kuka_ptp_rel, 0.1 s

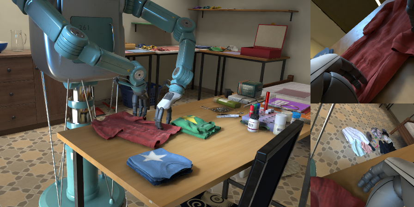R joints 62 -6 -107 70 80 -46 -39, 294 127 22, 8 -16 -98, -43 89 -17, 45, tips 15 17 124, 21 77 125, 4 77 125. L joints 70 37 -110 79 113 -23 -57, 446 140 21, 0 0 -100, -24 97 0, 45, tips 15 -17 124, 21 -77 125, 4 -77 125. Torso joints 362. Base. Camera 1267 -648 440, -71 64 -28, 66 75 4

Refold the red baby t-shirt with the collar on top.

R: PTP_REL {A1 -0.23, A2 0.16, A3 0.46, A4 0.15, A5 -0.41, A6 -0.37, A7 -0.01}
R: GRIP(38.4)
L: PTP_REL {A1 0.09, A2 -0.05, A3 -0.07, A4 0.04, A5 -0.05, A6 0.03, A7 0.15}
L: GRIP(39.8)
